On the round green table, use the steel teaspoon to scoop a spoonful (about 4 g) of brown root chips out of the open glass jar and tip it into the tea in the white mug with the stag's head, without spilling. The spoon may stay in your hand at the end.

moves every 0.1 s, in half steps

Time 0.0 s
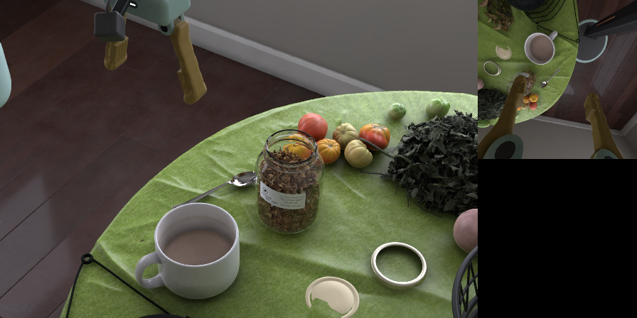C544 R477625415500600500417500556100e429551426

R500500500500500500460
R512524507498508504460
R531562515498522508460
R540590522496530511500
R540600527492532510500
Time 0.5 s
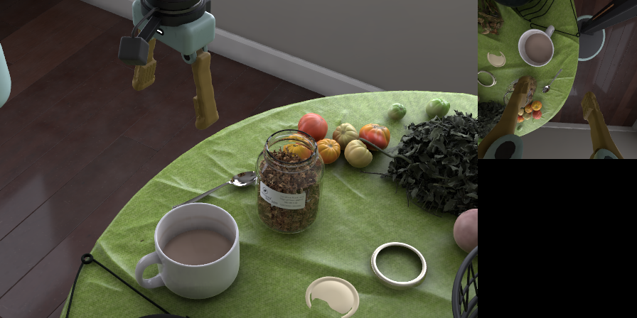C544 R483639418493600498427496568078e439558426

R529602530491532509460
R519604531492532507460
R511604531492530507472
R505604532490528506500
R500602530490524506500
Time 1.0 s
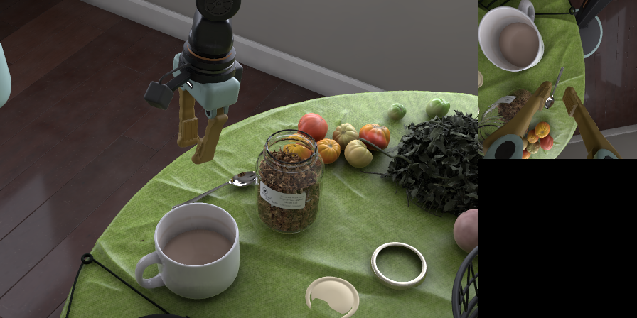C544 R486663426484598493446497584022e453577431

R496596525492520502500
R496586516495514502500
R499576506
R500554500
hold
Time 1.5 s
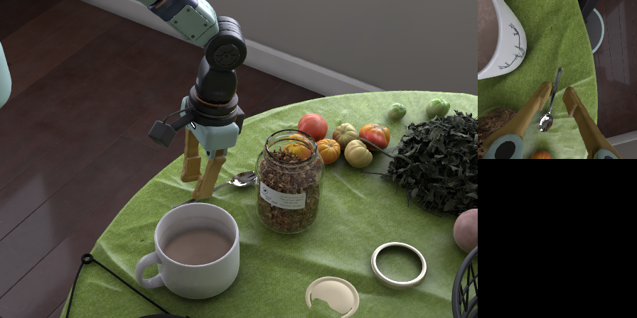C544 R485685429481598490455500589022e457594434

R500504500501500498500
hold
hold
hold
R503504499
R503508499
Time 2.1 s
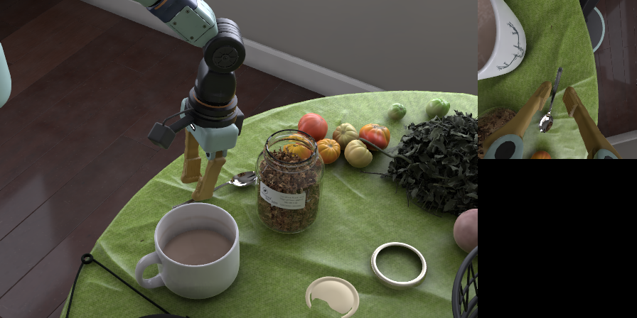C544 R485685429481598491455500589022e457595434

R501510498
R501510498
R501510498
R501508498
R500510500500502500500
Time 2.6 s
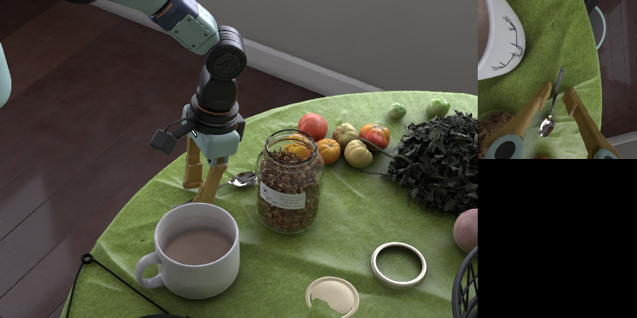C544 R486687429481598491455500589022e457597433

R500510500
R500510500
R500510500
R500510500
R500500500
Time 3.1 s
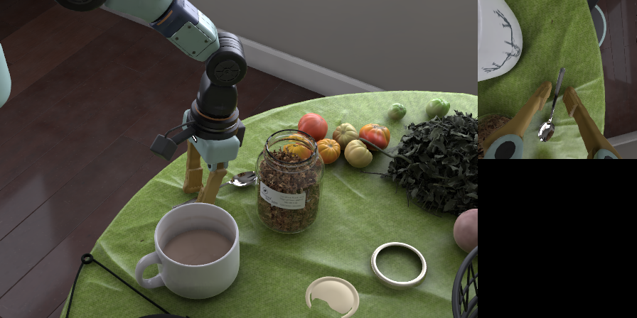C544 R486689429481598491456500590022e457600433

hold
hold
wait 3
R500502500
R500504500500500500478
hold
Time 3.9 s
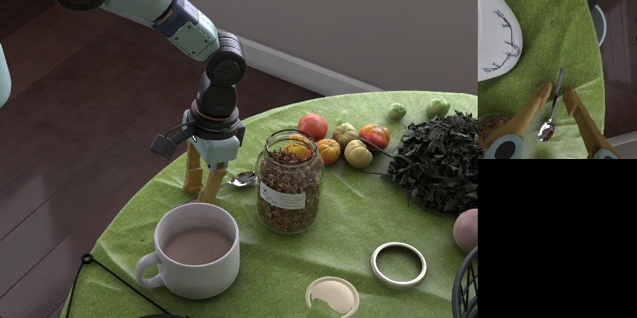C544 R486689429481598491456500590022e457599433

hold
hold
hold
hold
R503500499
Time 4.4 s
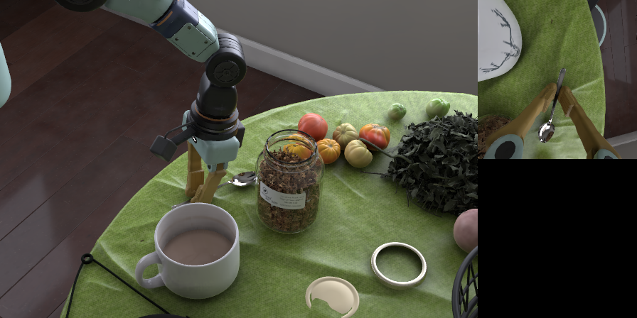C544 R486690429481598491456500590005e457600433

R502490501
R500480500
R498482499
R498492499
hold
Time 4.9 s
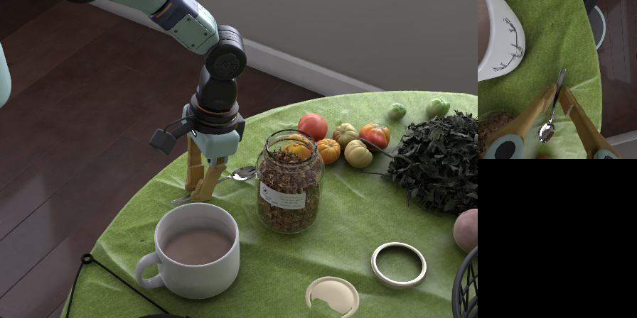C544 R486687429481598491456500590005e457597433

hold
R500460500
R499418497498498499500
R499406490495494502500
R497418480491492504500
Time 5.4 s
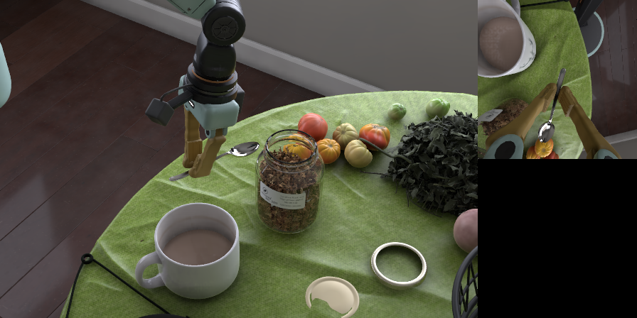C544 R486672427482598488453502588005e456586433

R498436467485486503500
R497450455480482503500
R497462446475478504500
R498468442470474504500
R500472441469472503500
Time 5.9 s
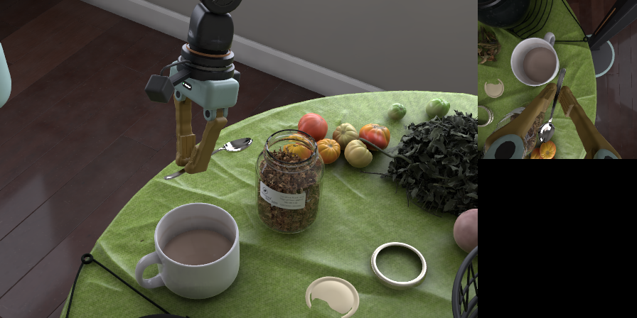C544 R485661415484593466437517576005e453578433

R502470442470472504500
R509468446470472504500
R513464450471470503500
R519462453473470503500
R518462455473470503500
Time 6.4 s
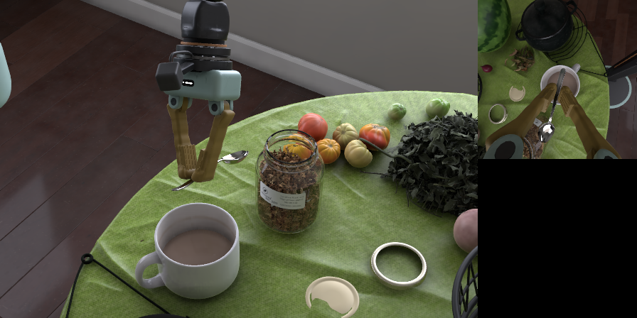C544 R488652401493581441420530552005e451574434

R520464459474470502500
R522464464474470502500
R526464469474470502500
R530464475476468503500
R532464479477468504500
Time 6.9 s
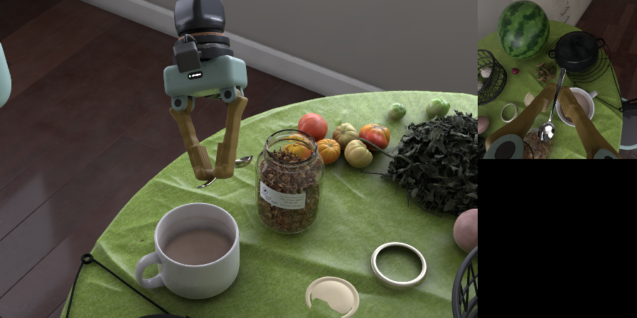C544 R495642393510566425409537520005e450571435

R533464482477468504500
R534466484476468503500
R536468492478466502500
R537472500480466503500
R538476505480466503500
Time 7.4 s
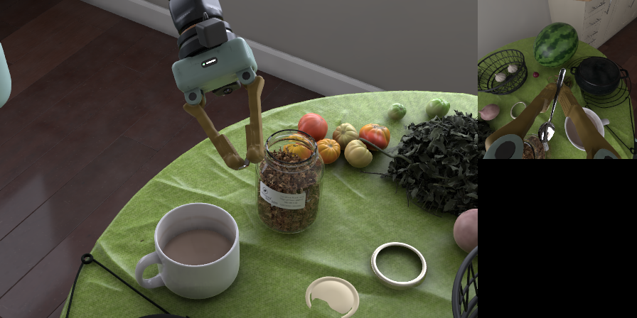C544 R504634390532551420407534485005e448569435

R537476507480466503500
R538476509480466503500
R537480516480466503500
R536484522482464504500
R535488528484464505500
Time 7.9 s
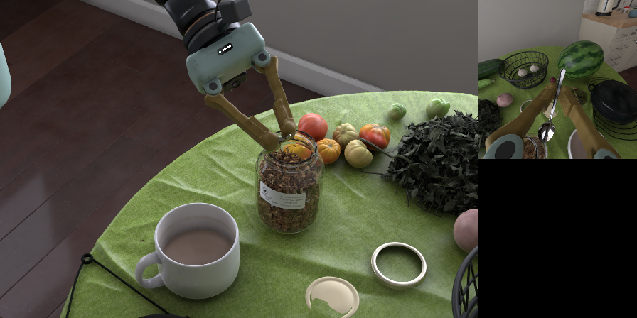C544 R514629394554539426416526452005e448568435

R533490532484464505500
R532492533485464503500
R531494535485464503500
R529498539484464505500
R523502545485464506500
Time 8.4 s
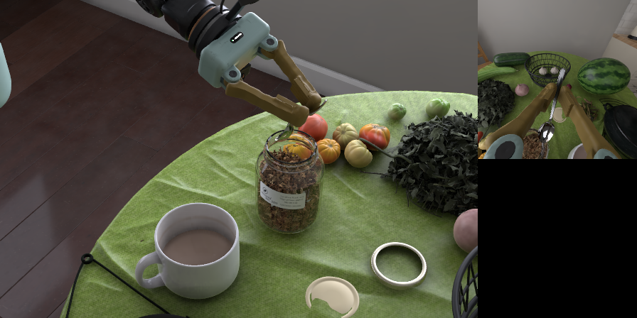C544 R522628404574532441435514425005e447568436

R521504550486464504500
R517506553488462505500
R517510553486464504500
R515514547486468501500
R513524534485476494500
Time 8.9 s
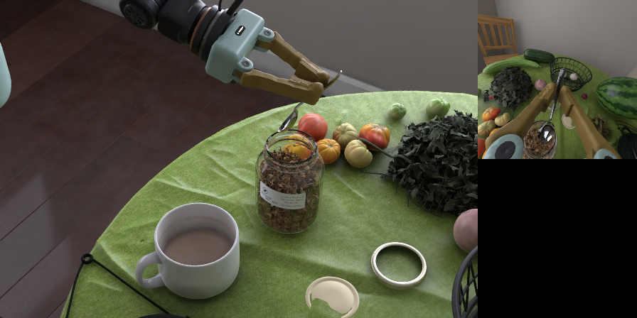C544 R526630416588528462460501408005e448569436

R508530523487482486500
R505522512493490487500
hold
R500500500
R498500499
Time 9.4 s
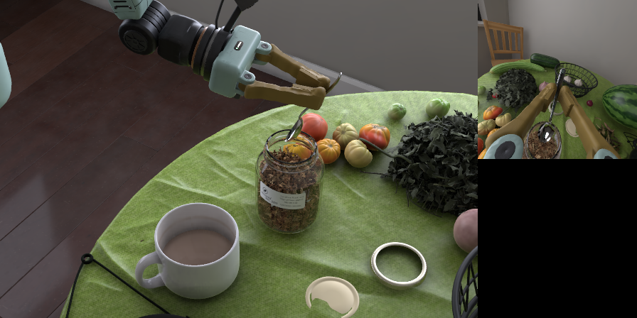C544 R527634419592521467466500406005e452575436

hold
R500516500497500494500
R497542501492500482500
R495560502490500476500
R494566503491500475500
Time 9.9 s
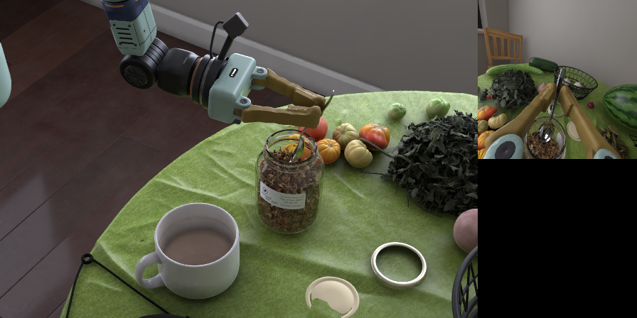C544 R526643419594507466466499406005e456587437

R496558503493500480500
R497548501495500488500
R497536501
R495526502
R491516504
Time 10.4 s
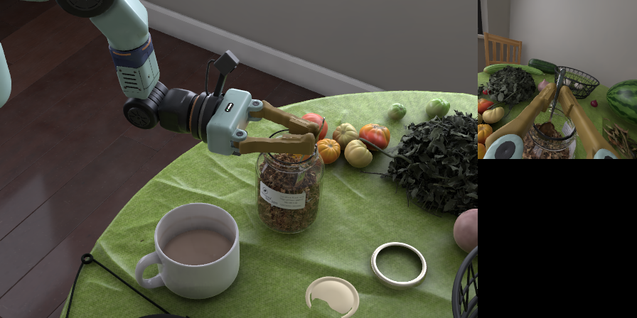C544 R525653419594498466466499406005e457605438

R489510503502500505500
R492508502505500512500
R495508502507500517500
R497508501507500520500
R497508501508500523500
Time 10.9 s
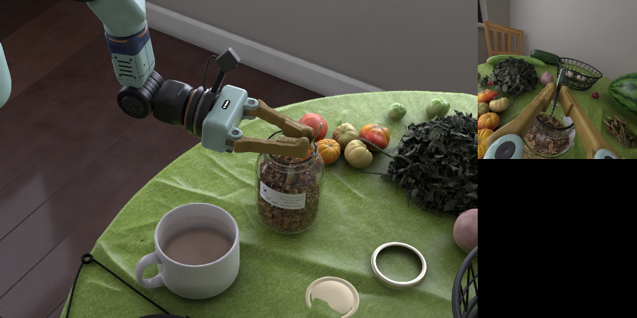C544 R523655420594510466466499406005e457600439

R497508501508500523500
R495508502508500523500
R497506501506500522500
R500504500506500522500
R504502497509500521500
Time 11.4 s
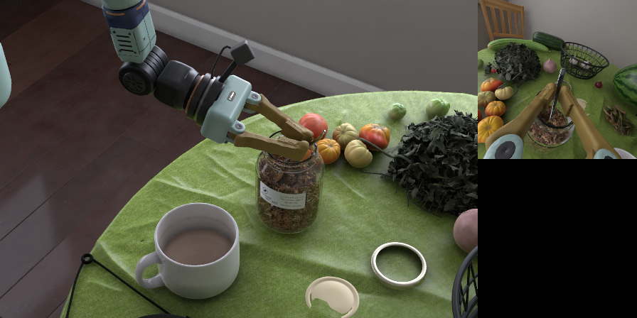C544 R523657420590530467466498406005e456590438

R506498497509500521500
R509492496507500520500
R509486496507500517500
R509486496505500516500
R509488496505500516500
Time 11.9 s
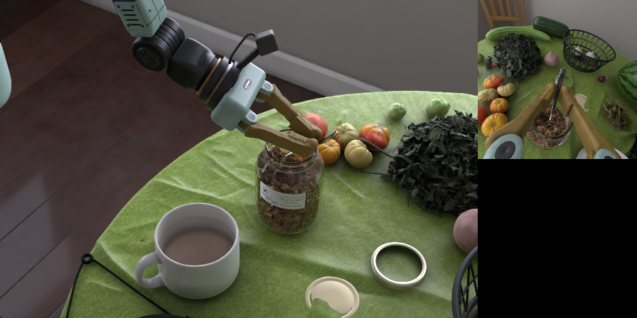C544 R525655419583547470466499406005e454581435

R511492497507500517500
R511498497508500518500
R511500497507500520500
R509502496506500522500
R509504496506500522500
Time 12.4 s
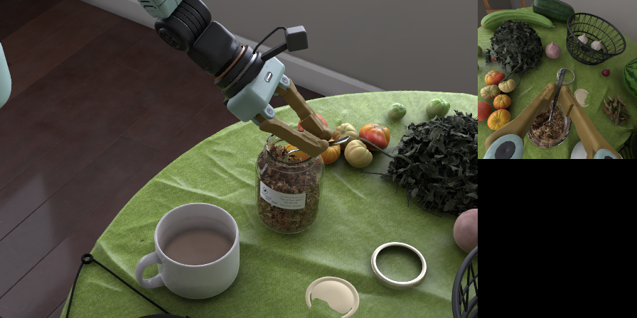C544 R528655418572564473466499406005e453578433

R509504496507500520500
R510502494506500519500
R513498493506500515500
R517496493506500510500
R520492493502500508500
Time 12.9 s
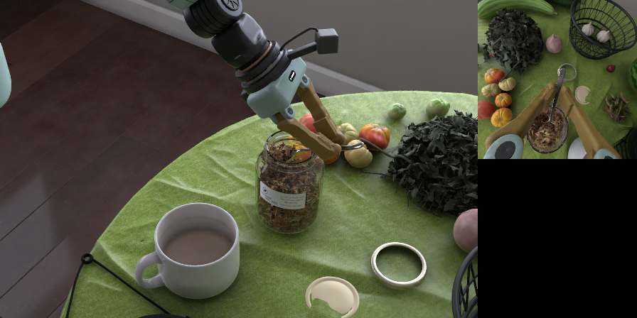C544 R532654416563574477466500406005e454580431

R518492496496502507500
R509494500486508508500
R502494501487508507500
R499494502503498499500
R497496501519488494500
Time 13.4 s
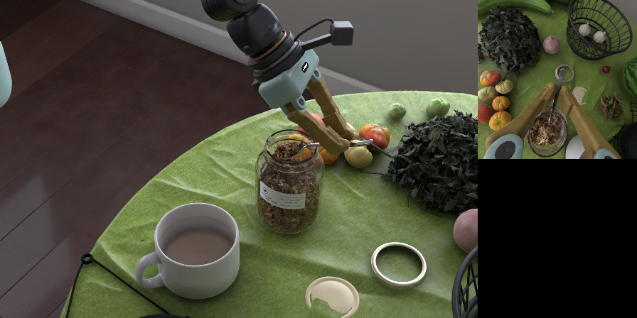C544 R534653416560575474465496406005e455582433

R497496501524486493500
R499496502523488492500
R500496500508496498500
R501494498489506503500
R503492495482510508500
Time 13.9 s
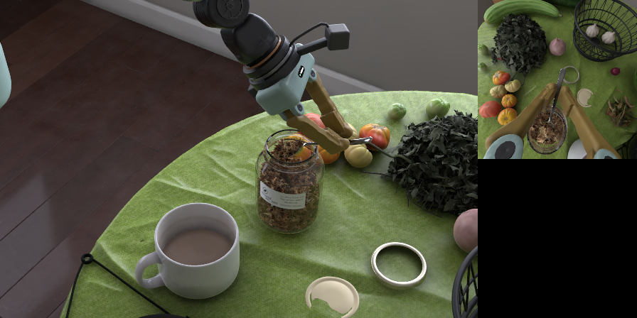C544 R533652416562576481468503405005e454579429

R506490494490508510500
R505492496501504514500
R505494498506500515500
R505490498506500515500
R505484498506500515500
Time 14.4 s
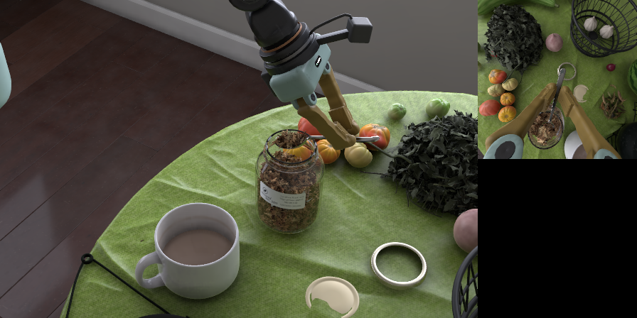C544 R535649415552583480466499406005e455584430

R502484501505498512500
R499490502503498506500
hold
R500500500
hold
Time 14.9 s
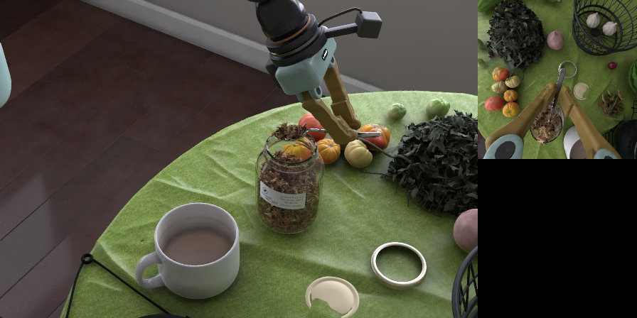C544 R535647415549586483467500406005e456588429

hold
R494500494501502503500
R488500489502504505500
R482500483502506505500
R479500480503508504500
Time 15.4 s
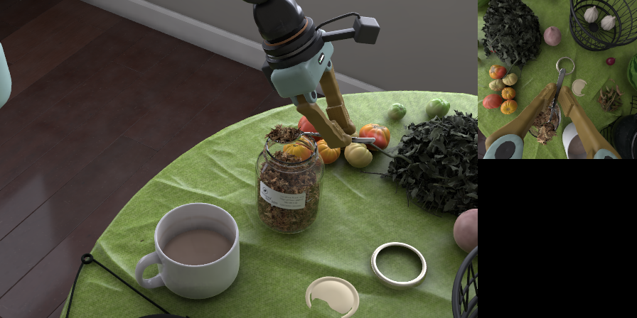C544 R532647413546587482464500407005e456587428

R474500472503510504500
R468500467501512503500
R465502465501514503500
R465502465501514503500
R466504466501514503500
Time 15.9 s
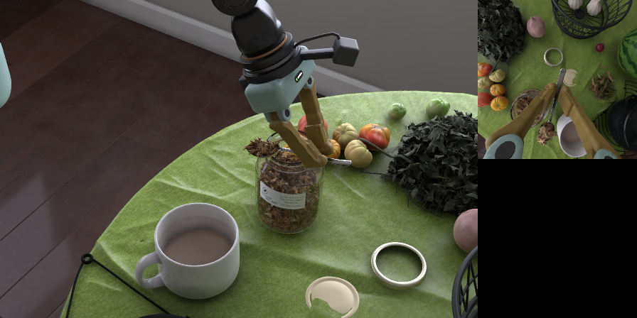C544 R524648404542588479454500411005e453579425

R466504466501516503500
R465508465499516502500
R464512462499514502500
R466514463499514502500
R467516461500516500500
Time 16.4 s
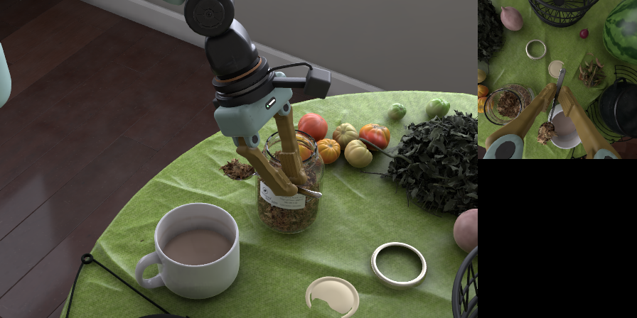C544 R516650396538589474443500418005e450574421

R466520463498516499500
R465522460498514499500
R465524460498514499500
R467524461496516498500
R469520465495514497500
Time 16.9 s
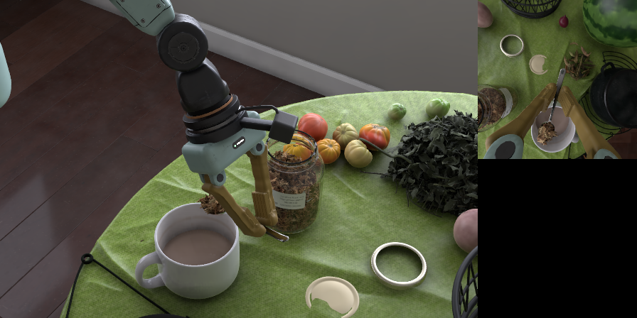C544 R506657385535588467432500427005e448573417

R472516471494512494500
R478508481490508492500
R483502493487504491500
R488498500486502488500
R493496505485502485500
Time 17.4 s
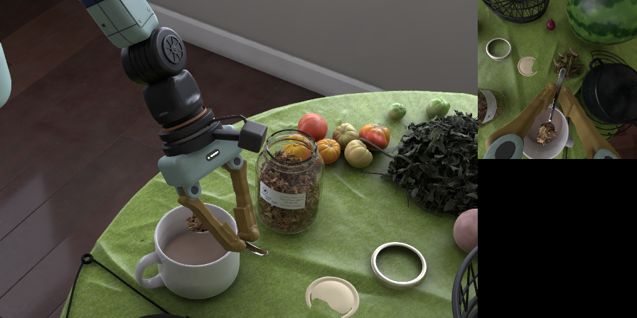C544 R501658381540581457428499430005e447571417

R494492506484502484500
R495492509483500481500
R495490509481500481500
R494490511481500481500
R494490511481500481500
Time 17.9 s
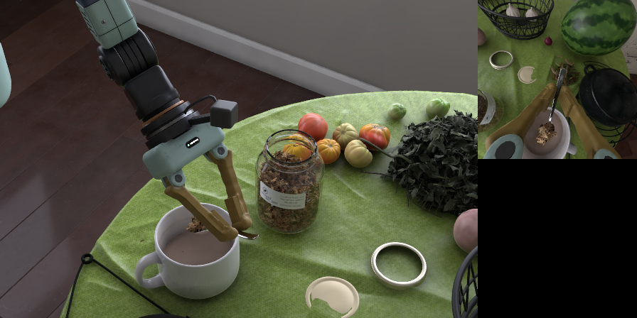C544 R500656384552565445428499431005e448571421

R492492510481500481500
R493490508481500481500
R493490508480500482500
R492490510478500481500
R490492510479500480500
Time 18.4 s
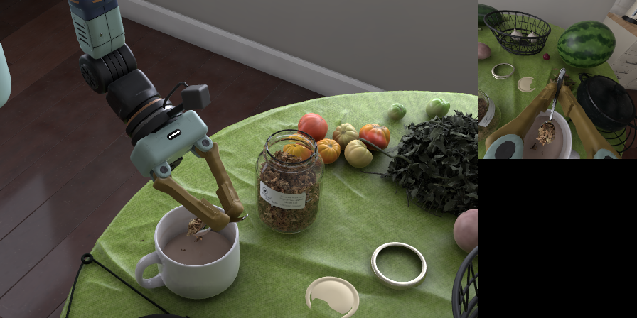C544 R498653386562544435428499431005e452576425

R490492510479500480500
R489490512478500479500
R485490515476500478500
R484490516476500478500
R484488516476500478500
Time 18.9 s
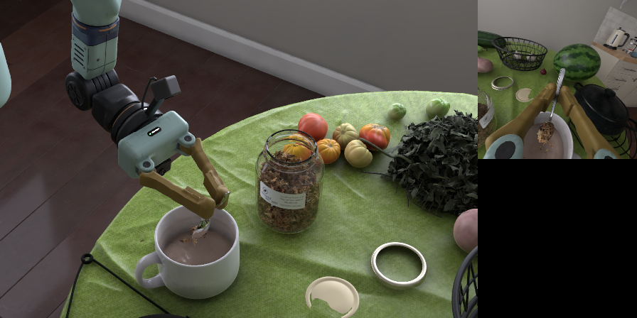C544 R494651390568517429428499431005e456588431

R484488516476500478500
R484490516476500478500
R484490516476500478500
R485492515478500479500
R492494511487500486500
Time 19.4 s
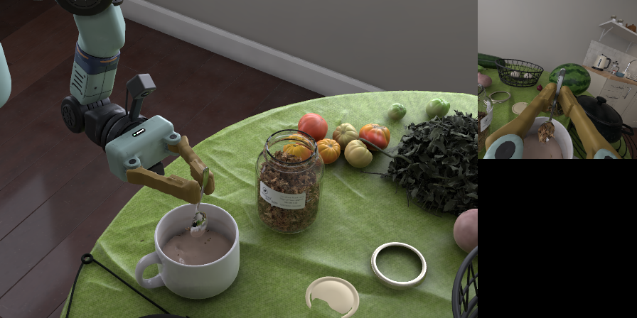C544 R490649394569489428428499431005e457603437

R500490504497500496500
R514458499509500509500
R527428501518500517500
R535420508520498518500
R541432518516492516500
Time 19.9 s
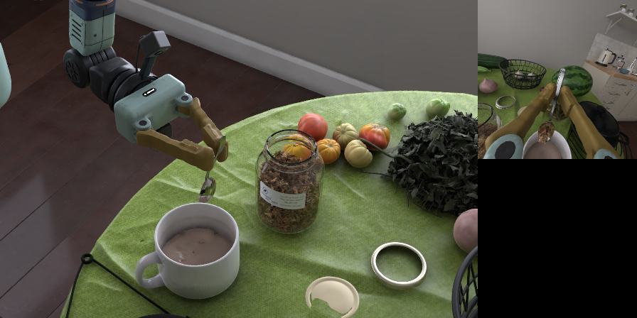C544 R496635395570505429429499430005e455584438

R549452527513484514500
R558470536509478512500
R566490545507474508500
R573506554503470506500
R578514558503466504500
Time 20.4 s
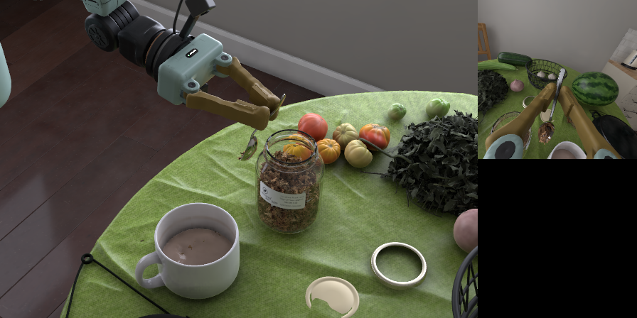C544 R510630405580515443442498418005e450572437

R577516560503466504500
R575518559504466505500
R569516554503468504500
R542510532501478503500
R514506512
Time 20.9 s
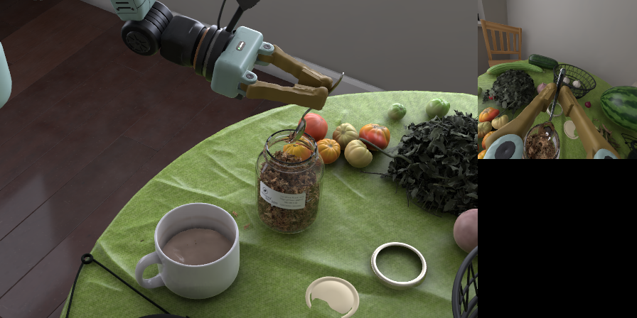C544 R528634418592519466466498406005e452576437

R501502503
hold
hold
hold
hold
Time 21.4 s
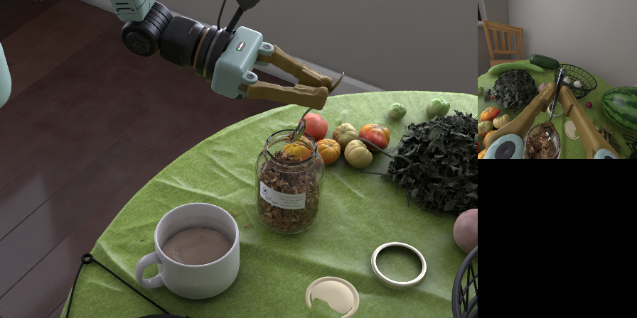C544 R528634418592519466466498406005e452576436

hold
hold
hold
hold
hold
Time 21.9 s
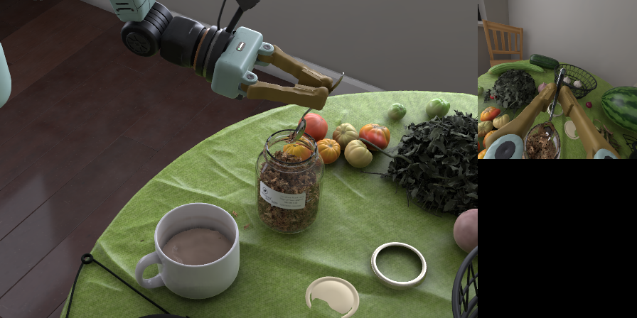C544 R528634418592519466466498406005e452576436

hold
hold
hold
hold
hold
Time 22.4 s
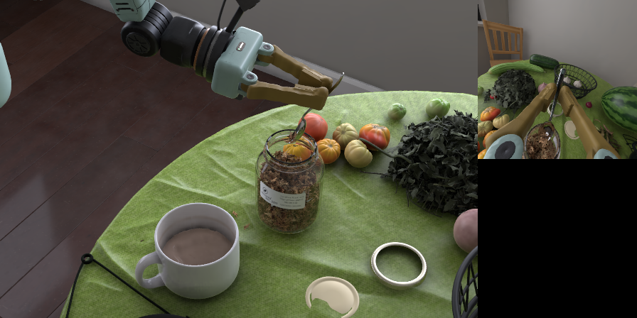C544 R527634418592519466466498406005e452576436

hold
hold
hold
hold
hold
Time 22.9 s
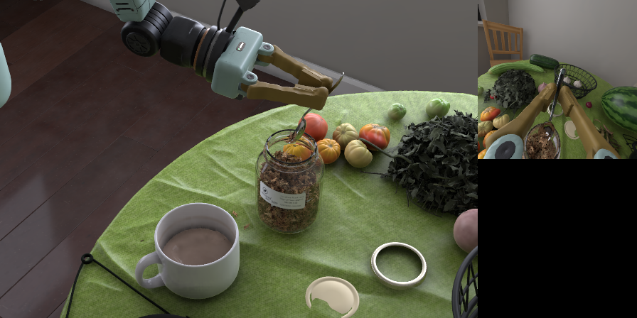C544 R527634418592519466466498406005e452576436

hold
hold
hold
hold
hold
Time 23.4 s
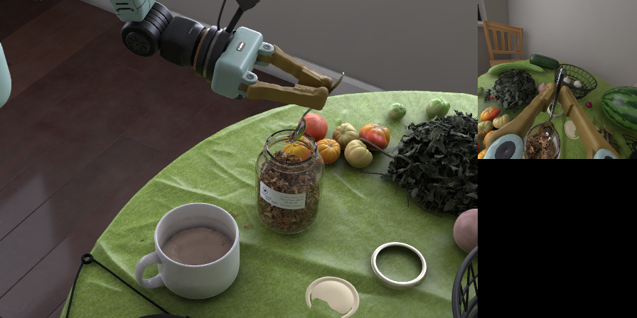C544 R527634418592519466466498406005e452576436

hold
hold
hold
hold
hold
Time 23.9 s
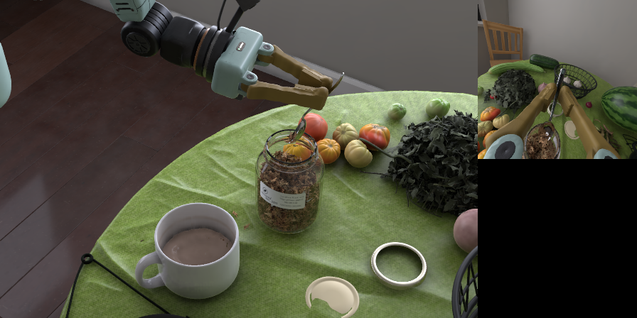C544 R527634418592519466466498406005e452576436

hold
hold
hold
hold
hold
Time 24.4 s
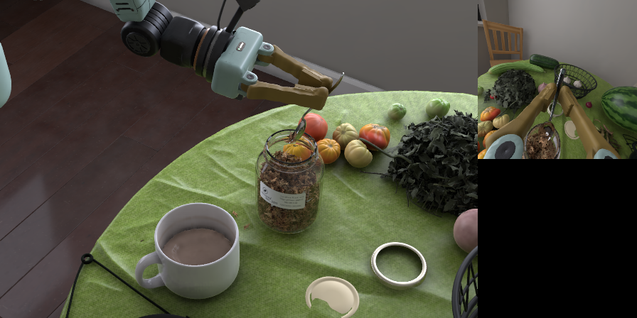C544 R527634418592519466466498406005e452576436

hold
hold
hold
hold
hold
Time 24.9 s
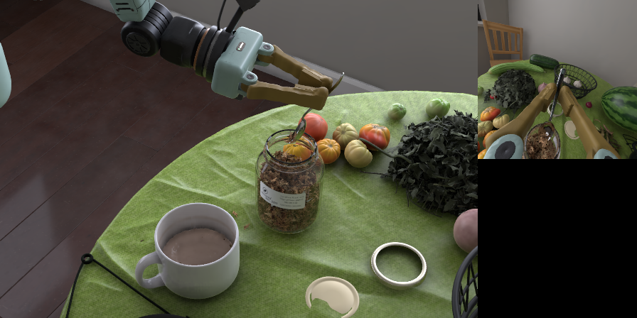C544 R527634418592519466466498406005e452576436

hold
hold
hold
hold
hold
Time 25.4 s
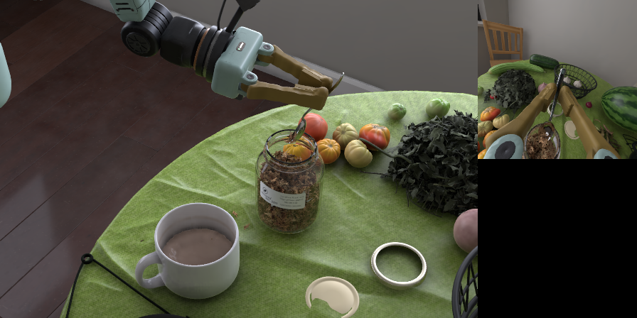C544 R527634418592519466466498406005e452576436

hold
hold
hold
hold
hold
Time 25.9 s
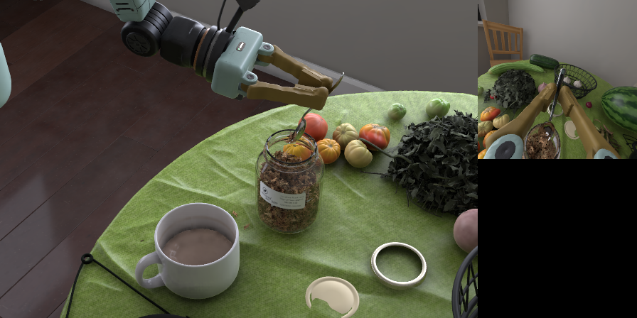C544 R527634418592519466466498406005e452576436

hold
hold
hold
hold
hold
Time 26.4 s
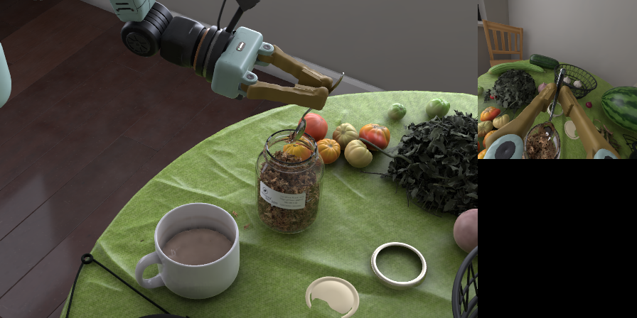C544 R527634418592519466466498406005e452576436

hold
hold
hold
hold
hold
